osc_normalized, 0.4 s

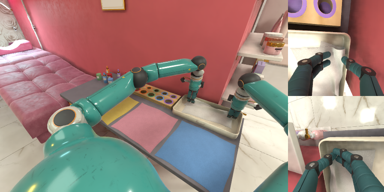R 708 -195 27, 31 1 -95, -95 0 -31, 0, tips 0 -7 146, 12 0 146, -12 5 147. L 708 16 47, 22 0 -98, 98 0 22, 26, tips 0 22 146, 12 -21 147, -12 -21 147. Base. Camera 15 -157 503, 65 52 -55, 61 -79 -2

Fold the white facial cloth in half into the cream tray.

[0.000, 0.000, 0.000, 0.000, 0.000, 0.000, 1.00, 0.000, 0.000, 0.000, 0.000, 0.000, 0.000, 0.000, 0.000, 0.000, 0.006, 0.006, -0.063, 0.000, 0.035, -0.002, 0.57, 0.000, 0.000, 0.000, 0.000, 0.000, 0.000, 0.000, 0.000, 0.000, 0.000, 0.000, 0.000]
